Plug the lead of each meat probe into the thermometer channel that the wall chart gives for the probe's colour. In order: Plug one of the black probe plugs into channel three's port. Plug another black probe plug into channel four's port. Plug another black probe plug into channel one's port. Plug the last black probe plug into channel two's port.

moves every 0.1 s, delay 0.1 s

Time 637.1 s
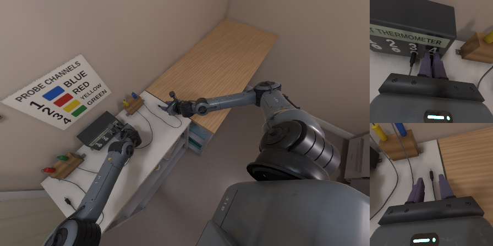C564 R469668364433556549559500581038e592609338 L405672325433555549559499581011e433606216

L500500499499500500500
hold
L502499499
L509492494
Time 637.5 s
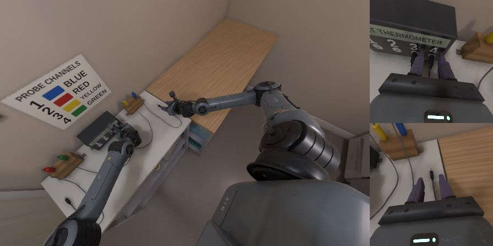C564 R469668364433556549559500581038e592609338 L404671325432556549558500581038e433606216

L515484488
L517479479
L515478470
L501486461
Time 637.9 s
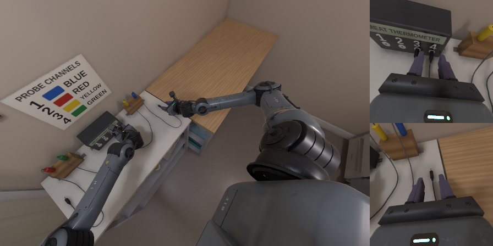C564 R469668364433556549559500581038e592609338 L410665320433556549559500581038e429606210

L487495455
L479501454
L477504454
L477505454
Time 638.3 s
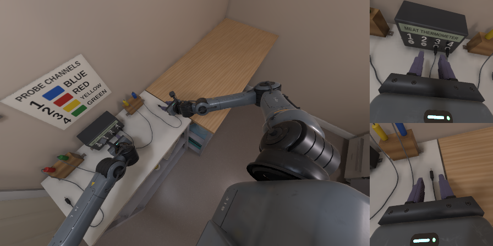C564 R469668364433556549559500581038e592608338 L407661301433555549558500581038e419604193

L476504454
L476504454
L477504455
L477504455
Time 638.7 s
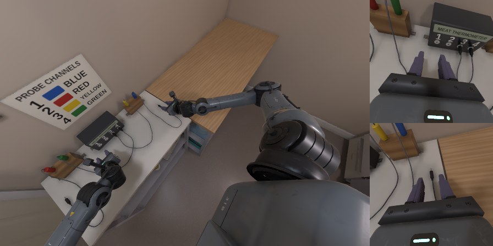C564 R469668364433556549559500581038e592608338 L397663280432555549558500581038e413596174

L477504455
L477504455
R499501501 L477505455
R493506505500500501500 L477504455
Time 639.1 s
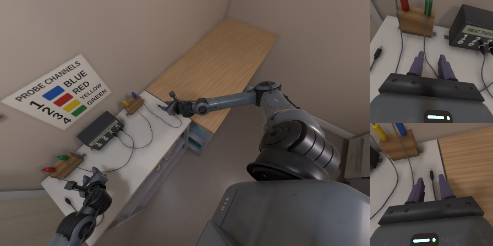C564 R469668364433556549559500581038e592608338 L387665260433556549558500581038e411588156

R486512509501500501500 L477504455
R482515511501500501500 L476504454
R483516512501499501500 L477504455
R487515510 L480504459
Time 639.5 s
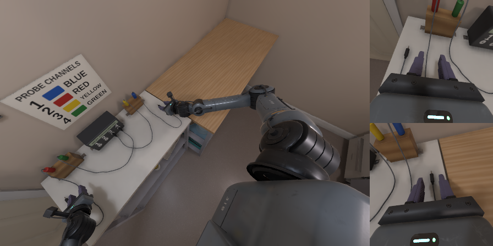C564 R463674368432554549558500581038e585615337 L375667237433556548558500581038e415583135

R490512508500500501500 L483503466
R494508505 L489502479
R497504502 L495501492e504502493
Le502503497
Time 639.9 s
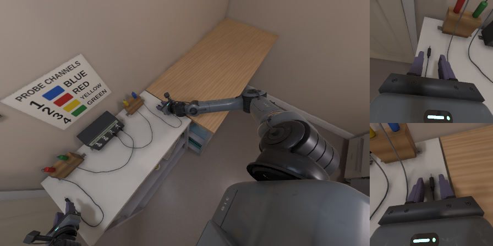C564 R459678371431554549558500581038e582618336 L369668225433556549558500581038e419582128

L501501500
hold
R500500500
R500500500500500500462
L500500500
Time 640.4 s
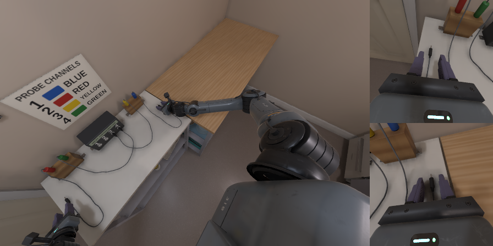C564 R459679371431553549558500581038e582618336 L369668224432556549558500581038e419583127

hold
hold
hold
hold
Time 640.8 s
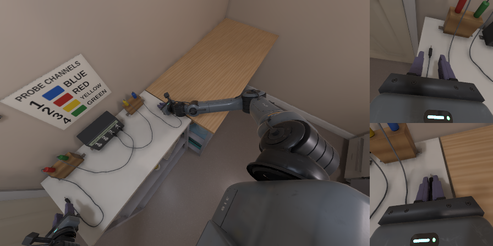C564 R459679371431553549558500581011e582618336 L369668224433556549558500581038e419583127

R500499499
R496490493
R490480485
R485473478
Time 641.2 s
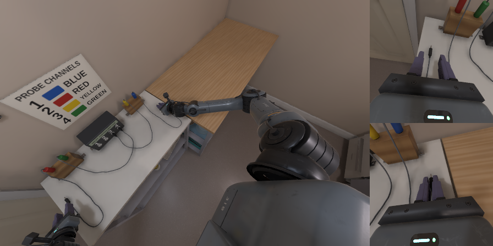C564 R458676369431553549558500581011e582618336 L369668224433556549558500581038e419582127

R481472471
R476479465
R472488461
R470495458
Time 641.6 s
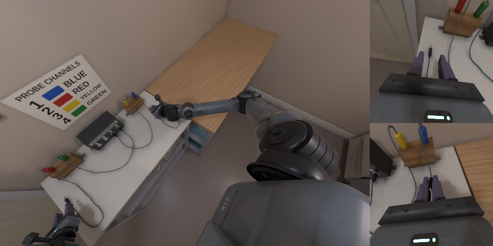C564 R448665355431554549558500581011e577620336 L369668224432556549558500581038e419583127

R470498459
R471500459
R470500459
R470500459
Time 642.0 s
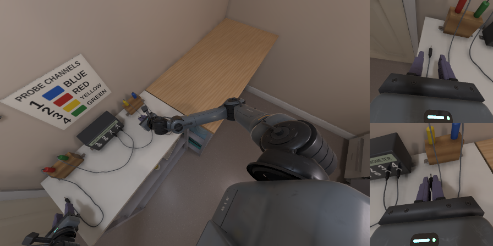C564 R435664336431554549558500581011e563627331 L369668224432556548558500581038e419583127

R470500459e459508485
R470500459e458506483
R470500458e457502483
R470500459e457499482
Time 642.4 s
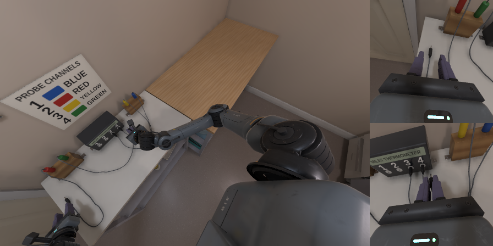C564 R422665318431554549558500581011e545631324 L369668224432556548558500581038e419583127

R471500459e458498479
R471500459e459498476
R470500459e461498472
R468503463e464498468
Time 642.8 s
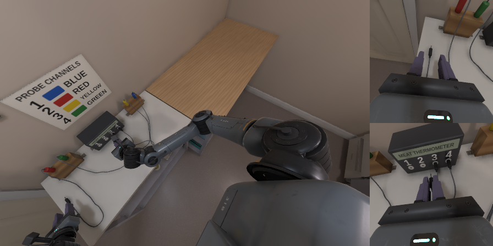C564 R409665299431553549558500581011e526630315 L369669224432556548558500581038e419583127

R467508471500500500500e469499466
R472514489e480502472 L500500500
R479516504
R488513509
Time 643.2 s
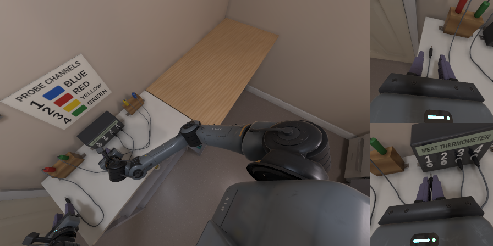C564 R395669290432553550559500581011e513630301 L369668224432556548558500581038e419583127

R495506505
R499502502
hold
hold
hold
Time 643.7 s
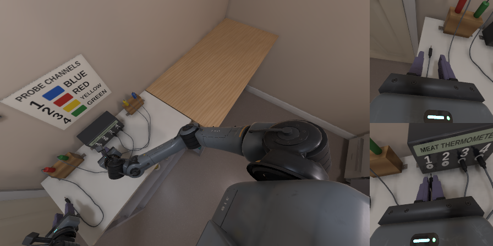C564 R393672292431553549558500581011e512630298 L369668224432556549558500581038e419583127

R494500504
R489500508
R489499508
R491499507
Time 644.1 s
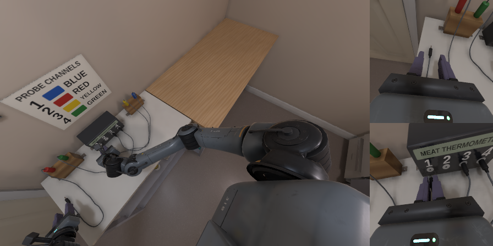C564 R390672294431553549558500581011e511629297 L369668224432556548558500581038e419583127

R492500506
R492500505
R493499505
R492498507
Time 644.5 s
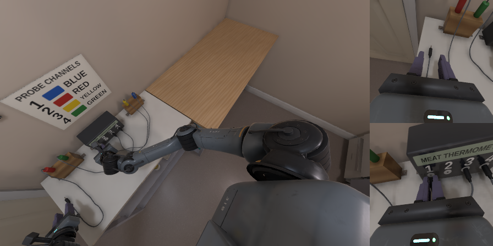C564 R386672296431554549558500581011e508628296 L369669224433556548558500581038e419582127

R491497508
R491497509
R491497509
R494497506
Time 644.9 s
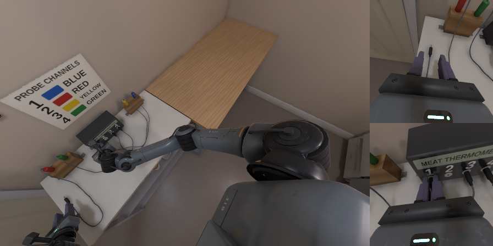C564 R385671298432555548558500582011e507627295 L369669224433556548558500581038e419582127

R499498502
R502500499
R503500499
hold
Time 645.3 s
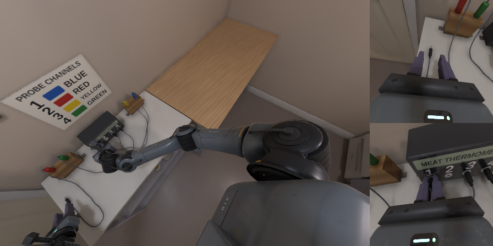C564 R385672298431554549558500581011e508627295 L369668224432556549558500581038e419583127

hold
hold
hold
R502500499500501499527
R501500500
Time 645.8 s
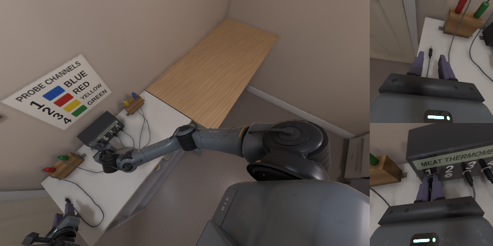C564 R385672298431553549558500582011e508628296 L369668224432556549558500581038e419583127

R501500500501500500500
hold
hold
R502499499
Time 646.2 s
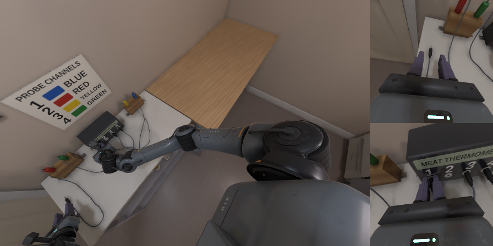C564 R385672298431553549558500581020e508627295 L369668224432556549558500581038e419583127

R508492494
R516484489
R526479490
R533477494
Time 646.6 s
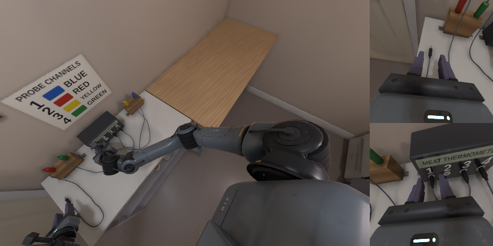C564 R390666294431553549558500581038e512628301 L369668224433556549558500581038e419583127

R538482507e525502530
R541490521
R542496530499501499500
R541497533
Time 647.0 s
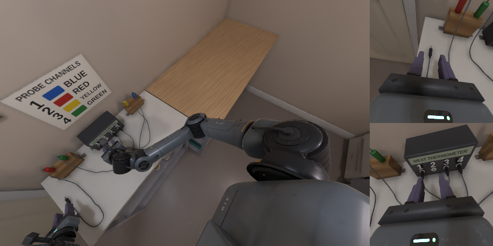C564 R408660299431554549558500581038e525629316 L369668224433556549558500581038e419582127

R540498533499500499500
R540499532e547504520
R540498532500500499500e548503516
R540498532500500499500e550501513
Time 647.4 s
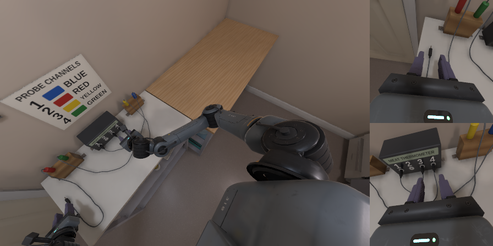C564 R423659312432555548558500581038e541630324 L369668224433556549558500581038e419582127

R540498533499500499500e551500509
R540498532e552499505 L499501501
R541498532500500499500e551497502 L493506505
R540498532499500499500 L487512509501500501500
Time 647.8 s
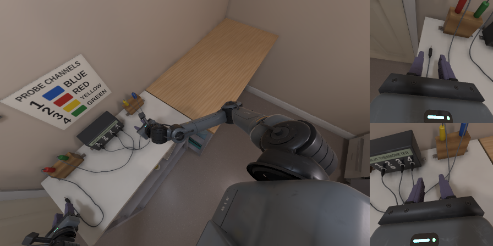C564 R441658326433557548558500581038e564630328 L369669224433556549558500581038e419583127

R539497532499500499500 L484515511501500502500
R539498531 L484516511
R536499528500500499500 L486514510501500501500
R530498524499500499500 L490513507
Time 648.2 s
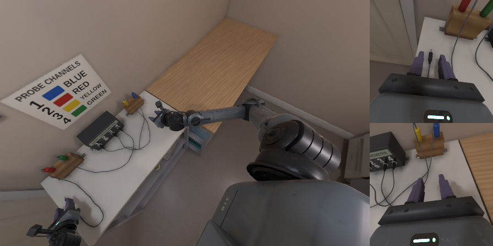C564 R459657341434558547558500581038e585624330 L362675229432554549559500581038e416586135

R518499515 L495508504
R507500506 L497504501
R502500501
hold
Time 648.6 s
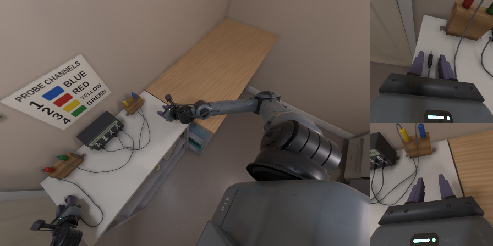C564 R468657348434559547558500582038e594617332 L359679231431553550559500581038e415589139

hold
hold
L500500500500500500462
hold
hold
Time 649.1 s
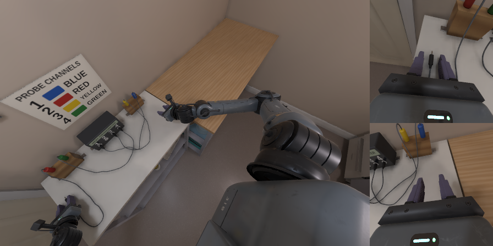C564 R468656348434559547558500581038e594616332 L359679231431553550559500581038e415589139

hold
hold
hold
L500498501
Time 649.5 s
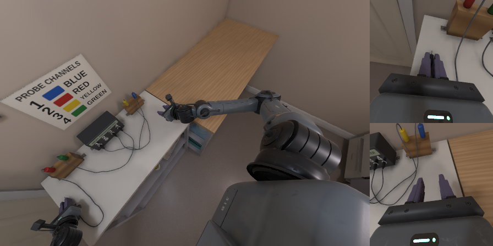C564 R468656348434559547558500581038e594616332 L359679231431553550559500581011e415589139

L505488506
L510477513
L515472520
L520472526
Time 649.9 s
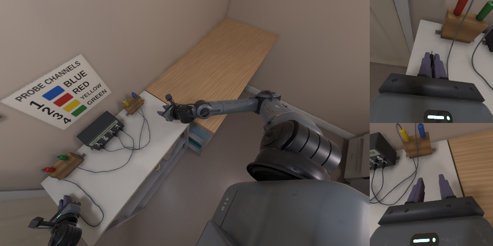C564 R468656348434559547558500581038e594616332 L362672235431553550559500581011e415587138

L526480534e493495518
L529490539
L530497542
L531500542
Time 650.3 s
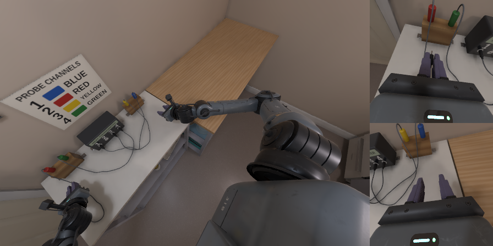C564 R468656348434559547558500581038e594617332 L374665251431553550559500581011e413586145

L531500541
L530500542
L530500542
L530500542
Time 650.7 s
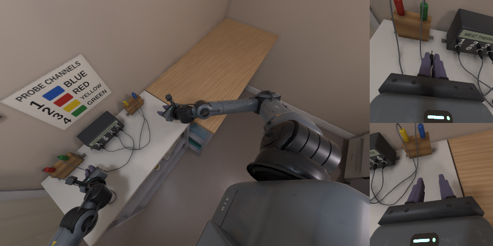C564 R468656348434559547558500581038e594617332 L387665270431553550559500581011e411592161

L530500541
L530501541500499500500
L526503542
L518507541
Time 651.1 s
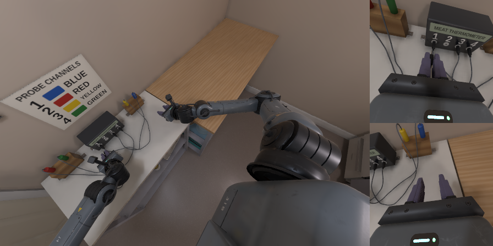C564 R468656348434559547558500581038e594617332 L401665288431553549558500582011e414600179

L502513531
L489516520
L488512510
L494506504
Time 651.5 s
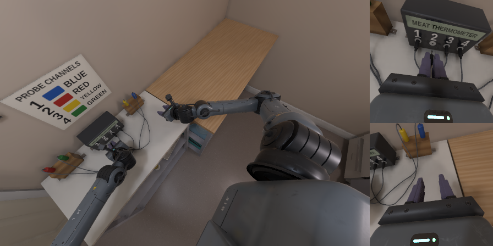C564 R468656348434559547558500581038e594617332 L400671301431553549558500582011e420605193

hold
hold
L499500499
hold
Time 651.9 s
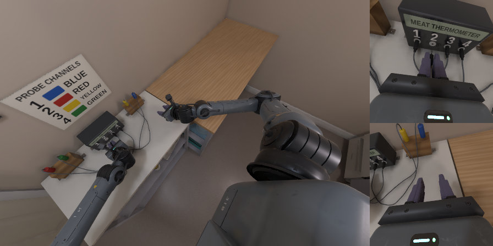C564 R468656348434559547558500581038e594616332 L400672301431553549558500582011e420605194

hold
hold
L495499504
L490499507
L489499508
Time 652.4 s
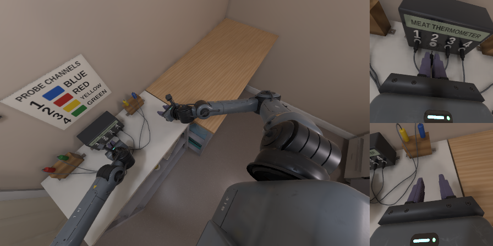C564 R468657348434559547558500581038e594616332 L399672302431553549558500582011e420605194

L491500507
L492500506
L493500505
L492499505
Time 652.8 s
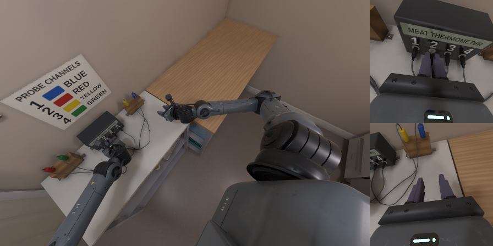C564 R468656348434559547558500581038e594616332 L394672305431553549558500581011e421605196

R499500500 L490498505
L489497506
L488496506
L488496506501500501500
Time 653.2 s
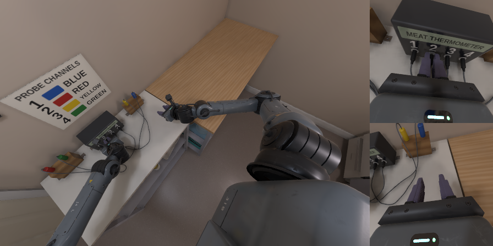C564 R469657348434559547558500581038e594616332 L392671306432554549558500581011e421605198

L491496504
L497498501
L501500498
L502500498
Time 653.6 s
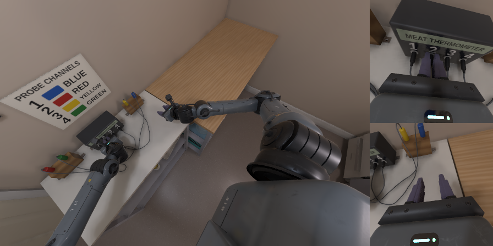C564 R468657348434559547558500581038e594617332 L392672307432554549559500581011e421604198

hold
hold
L501500499500500500527
L500500499
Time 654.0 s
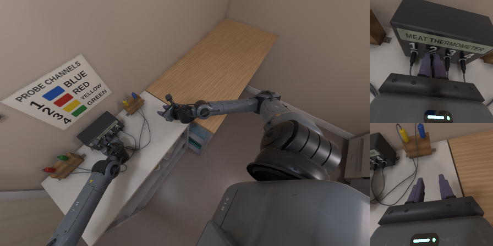C564 R468656348434559547558500581038e594617332 L392672307431553550559500581011e421604198

hold
L499500500
L500500499
L501499498
L508492494
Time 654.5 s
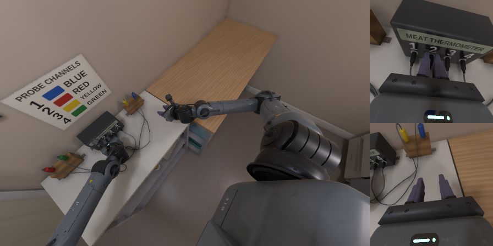C564 R468657348434559547558500581038e594617332 L392672307431553550559500581020e421604198

L515484489
L520477483499499499500
L524473477498499498500
L523471471498500497500
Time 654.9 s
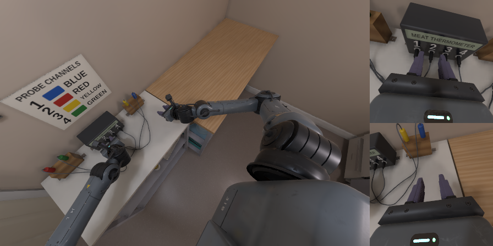C564 R468657348434559547558500581038e594617332 L398665302431554549558500581038e419604192

L518471466498500497500
L513473466498500498500
L510478471498500498500
L505487482
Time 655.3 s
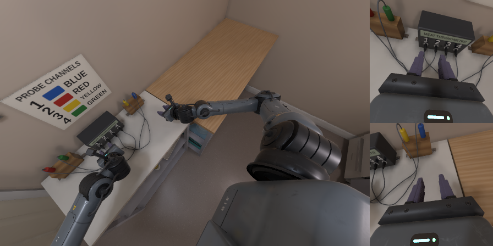C564 R468657348434559547558500582038e594617332 L406652288434558548558500581038e418609177

L501495492
L500498498
hold
hold
